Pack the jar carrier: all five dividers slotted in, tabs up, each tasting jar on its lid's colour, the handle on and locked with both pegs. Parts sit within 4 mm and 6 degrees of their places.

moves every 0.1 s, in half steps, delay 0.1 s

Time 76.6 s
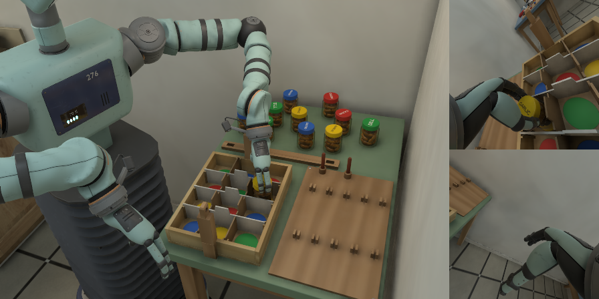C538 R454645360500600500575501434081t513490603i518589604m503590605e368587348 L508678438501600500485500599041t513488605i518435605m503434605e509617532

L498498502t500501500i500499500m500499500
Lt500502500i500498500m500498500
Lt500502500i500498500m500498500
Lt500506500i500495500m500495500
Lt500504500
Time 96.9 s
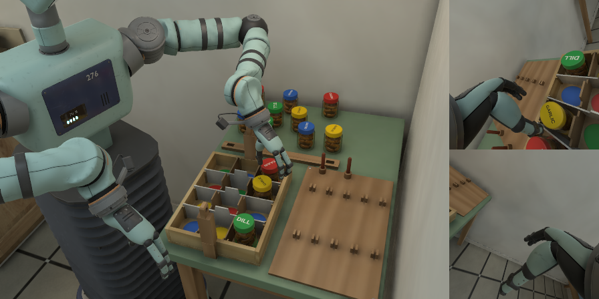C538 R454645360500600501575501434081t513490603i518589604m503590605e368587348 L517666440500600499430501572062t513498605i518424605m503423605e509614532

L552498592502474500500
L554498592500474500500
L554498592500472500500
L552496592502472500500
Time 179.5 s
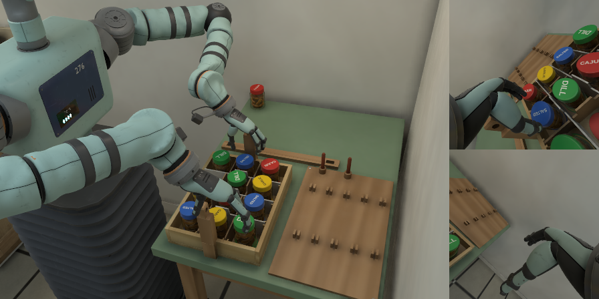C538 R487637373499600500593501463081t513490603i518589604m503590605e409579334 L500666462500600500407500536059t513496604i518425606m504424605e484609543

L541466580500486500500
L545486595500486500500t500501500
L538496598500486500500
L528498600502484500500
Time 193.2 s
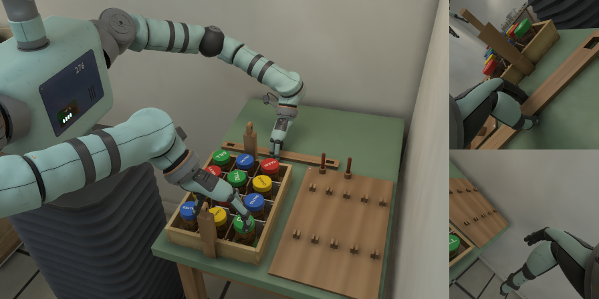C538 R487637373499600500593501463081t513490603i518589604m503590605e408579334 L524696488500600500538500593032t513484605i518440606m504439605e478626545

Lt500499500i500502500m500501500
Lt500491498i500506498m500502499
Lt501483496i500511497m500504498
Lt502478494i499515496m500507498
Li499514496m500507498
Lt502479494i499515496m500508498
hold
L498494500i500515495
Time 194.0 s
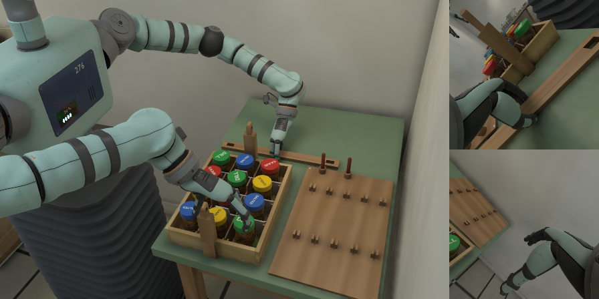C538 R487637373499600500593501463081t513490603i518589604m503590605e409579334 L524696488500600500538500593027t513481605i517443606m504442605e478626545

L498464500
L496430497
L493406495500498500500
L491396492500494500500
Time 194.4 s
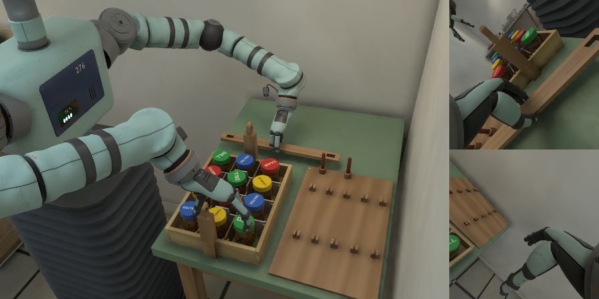C538 R487637373499600500593501463081t513490603i518589604m503590605e408579334 L524686488500600500537500593026t513482605i518443605m504442605e478622547

L490392488500488500500
L487394482500484500500e498440522
L480398472500478502500e497438520
L475406465500472502500
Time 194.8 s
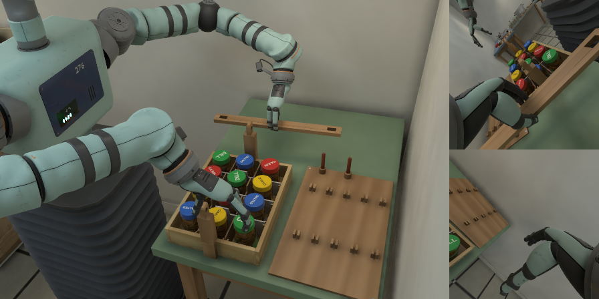C538 R487637373499600500593501463081t513490603i518589604m503590605e408579334 L522663484501600500527499596026t513482605i518443605m504442605e478609554

L472420463498468500500
L470436461498466500500
L470452459500464502500
L472464459500464502500
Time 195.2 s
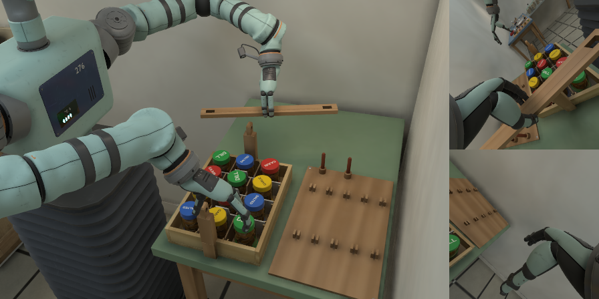C538 R487637373499600500593501463081t513490603i518589604m503590605e408579334 L516648476501600500502500600026t513482605i518443605m504442605e476598557

L470472459498464500500
L471478457498464500500
L471484457500464500500
L468490458500464500500
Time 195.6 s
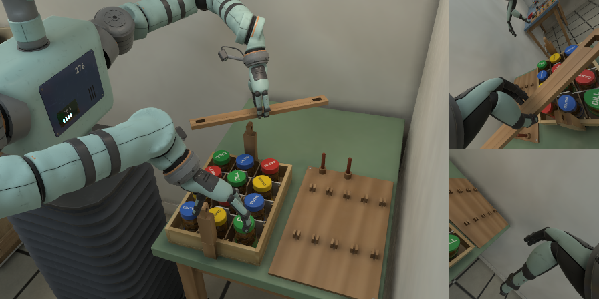C538 R487637373499600500593501463081t513490603i518589604m503590605e409579334 L510643467501600500475500597026t513482605i518443605m504442605e476593557

L468494458498464500500
L470496459498462500500
L470496459500462502500
L470498459500464502500
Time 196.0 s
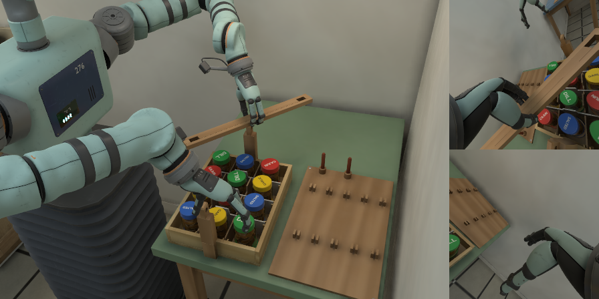C538 R487637373499600500593501463081t513490603i518589604m503590605e409579334 L504642457501600500449500586026t513482605i518443605m504442605e480592551

L470498459500464500500
L470498459500462500500
L470498459498462500500
L468500458500464500500
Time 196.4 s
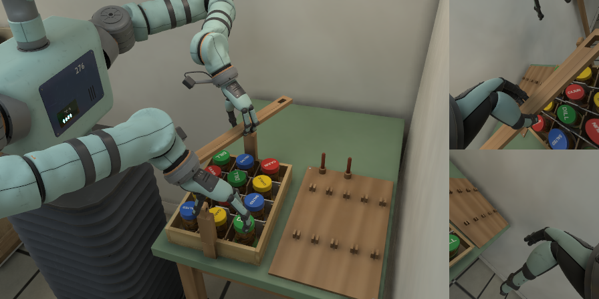C538 R487637373499600500593501463081t513490603i518589604m503590605e409579334 L498643448500600500427500568026t513482605i518443605m504442605e486593540

L470502460500464500500
L470504461500464500500
L472514463500466500500
L479524470498472500500
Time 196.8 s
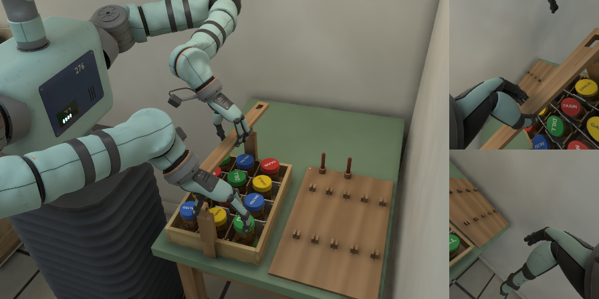C538 R487637373499600500593501463081t513490603i518589604m503590605e409579334 L492644439500600501411500546026t513482605i518443605m504442605e492592523

L487530484498484500500
L494528497
L497514504
L497502504
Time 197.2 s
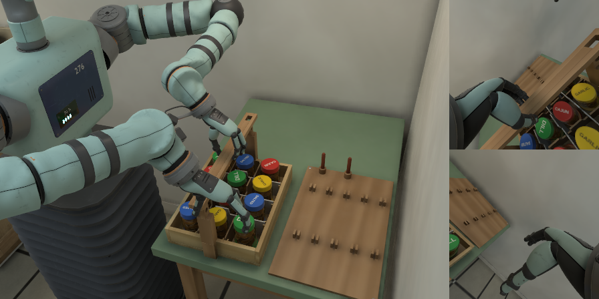C538 R487637373499600500593501463081t513490603i518589604m503590605e408579334 L489651435500600500407500536026t513482605i518443605m504442605e493595514

hold
hold
hold
hold
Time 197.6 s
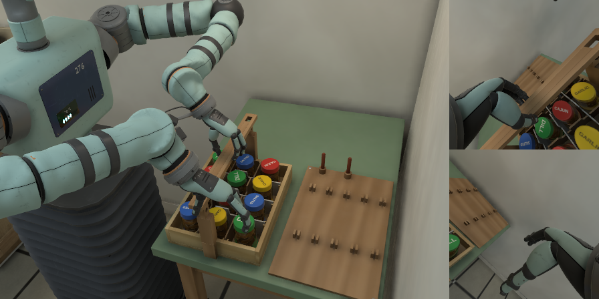C538 R487637373499600500593501463081t513490603i518589604m503590605e408579334 L489651436500600500407500537026t513482605i518443605m504442605e493595514

hold
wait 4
L499498504
hold
hold
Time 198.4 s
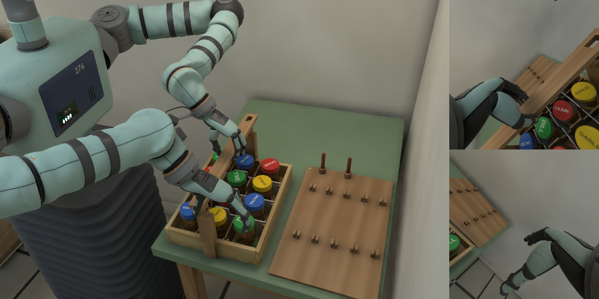C538 R487637373499600500593501463081t513490603i518589604m503590605e408579334 L490651436500600500407500537026t513482605i518443605m504442605e493595514

hold
L500500502504498501500
L502506502
L502510502
L500510502
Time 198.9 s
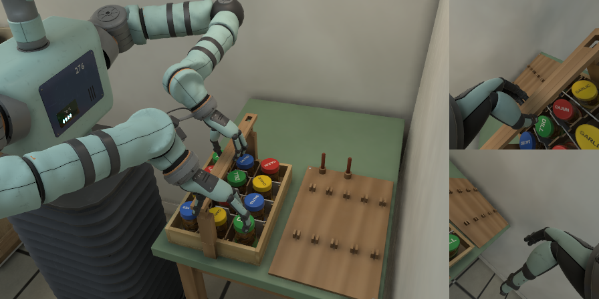C538 R487637373499600500593501463081t513490603i518589604m503590605e408579334 L490652436500600502407499536026t513482605i518443605m504442605e493595513

L498512502
L498514502
L498508502
hold
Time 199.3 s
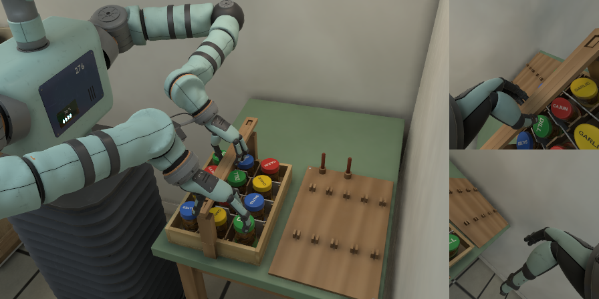C538 R487637373499600500593501463081t513490603i518589604m503590605e408579334 L490656436500600502407499536026t513482605i518443605m504442605e493598513

hold
hold
hold
L498510502
L500522502
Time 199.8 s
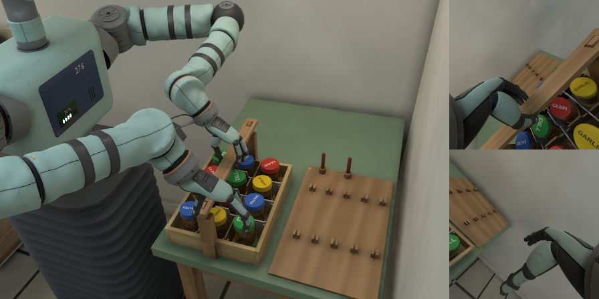C538 R487637373499600500593501463081t513490603i518589604m503590605e408579334 L490656436500600502407499536026t513482605i518443605m504442605e493598513

L500520502
L498512502t502483496i499511497m500506498
L498506502t501494499i499504499m500502499
L498502502t500501500i500499500m500499500
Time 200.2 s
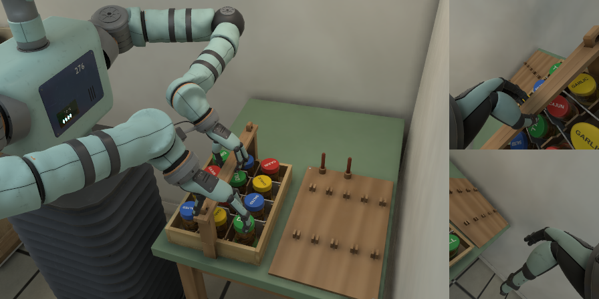C538 R487637373499600500593501463081t513490603i518589604m503590605e408579334 L490661436500600502407499536027t513482605i518443605m504442605e493602513

Lt500501500i500499500m500498500
Lt500501500i501498500m500498500
Lt500502500i500498500m500498500
Lt500505500i500493500m500494500
Lt500506500i500492500m500492500
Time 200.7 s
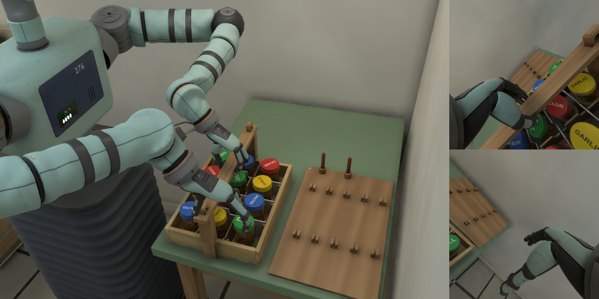C538 R487637373499600500593501463081t513490603i518589604m503590605e408579334 L490661436500600502407499536032t513485605i519440606m504440605e493602513

Lt500504500i500494500
Lt500501500
L498494502i499499500
L498478502
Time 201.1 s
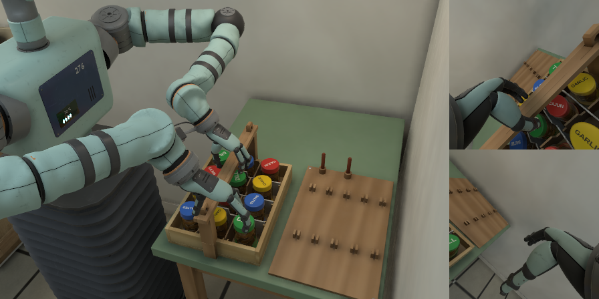C538 R487637373499600500593501463081t513490603i518589604m503590605e408579334 L490661436500600502407499536044t513490605i518433606m504432605e493602513

L500462502
L498458502502500500500
L496464501
L498478502
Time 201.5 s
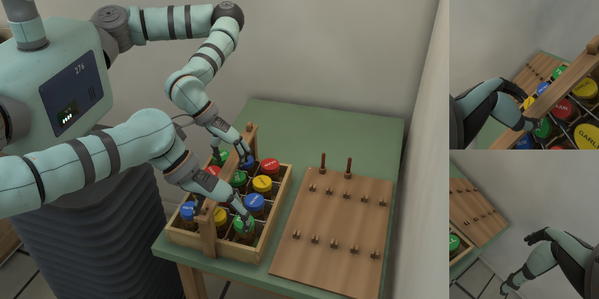C538 R487637373499600500593501463081t513490603i518589604m503590605e408579334 L490655436500600502407499536044t513489605i518433606m504432605e493598513

hold
hold
hold
Li500499500m500501500
Lt500505501i499493501m500510496
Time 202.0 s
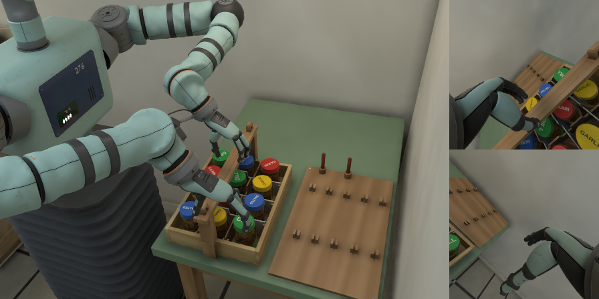C538 R487637373499600500593501463081t513490603i518589604m503590605e408579334 L490653436500600503407499536044t513489605i518433606m504432605e493596513

Lt500512500i498486500m500525482
Lt500518499i496483499m501529466
Lt500516498i496486498m502519464
Lm501507479
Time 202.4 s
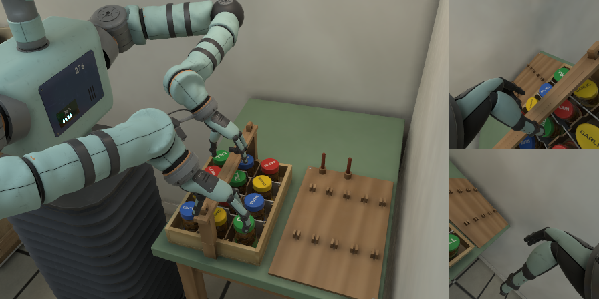C538 R487637373499600500593501463081t513490603i518589604m503590605e408579334 L490653436500600503407499536053t513504605i515416605m505461579e493596513

Li499497499
Lm500500496
hold
L515498505
L542498513
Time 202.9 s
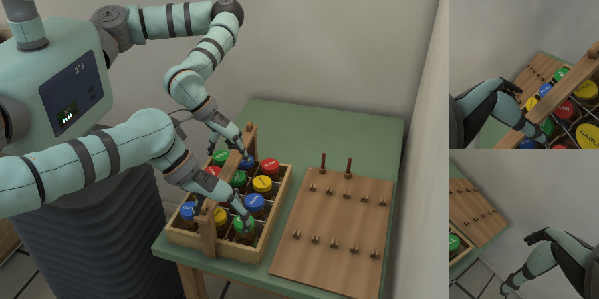C538 R487637373499600500593501463081t513490603i518589604m503590605e408579334 L490653436500600503407499536060t513510603i513411604m505463563e493596513

L567504521498500500500t500495501i500505501
L585512526t500491500i500510499
L593516528t500489495i500511494
L595518528t500487488i500512487
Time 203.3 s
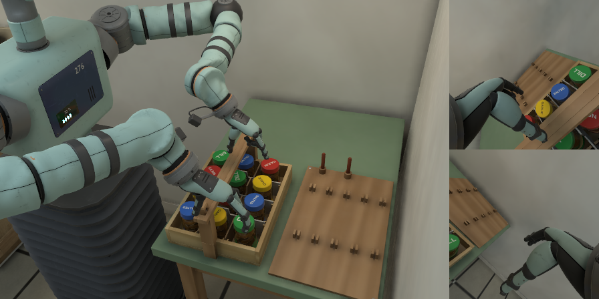C538 R487637373499600500593501463081t513490603i518589604m503590605e408579334 L504654440500600502407499536052t513505604i513417605m505463563e492598521

L595518528498500498500t500489487i500511488
L593518528t500489491i500510493
L593520528t501489496i501510498
L593520526t501490499i502511500
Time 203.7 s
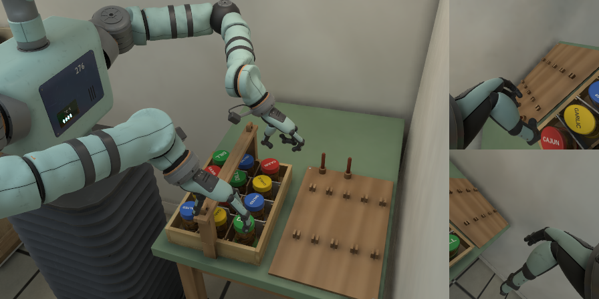C538 R487637373499600500593501463081t513490603i518589604m503590605e408579334 L526659446500600502407499536029t513490592i513433592m505463563e491602527

L595520526t501490499i501505500
L595522526496500497500i500505500
L593524526t499503499i500502499e505516472
L591522525t499506500i500502500
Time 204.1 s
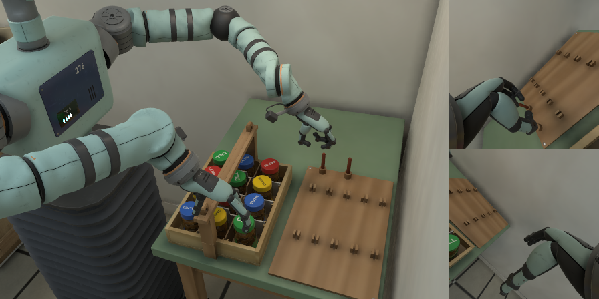C538 R487637373499600500593501463081t513490603i518589604m503590605e408579334 L547665452500600501407500536013t514478590i514442592m505463563e491606525

L583526522t500500501
L574532519t501497500
L551534513t501496500i500501500
L519532505t500499499i500503499
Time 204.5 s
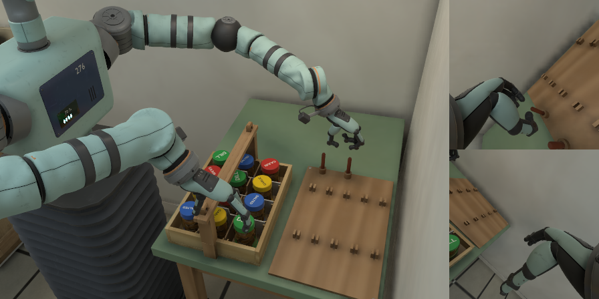C538 R487637373499600500593501463081t513490603i518589604m503590605e408579334 L566671457500600500407500536013t514480591i514444592m505464562e492611515

L500520500t500495498i501507497m500500498
L496506499t500499500i500501500m501500500
Lt500496499i500503499m500500499
Lt500501501i499497501m500500501
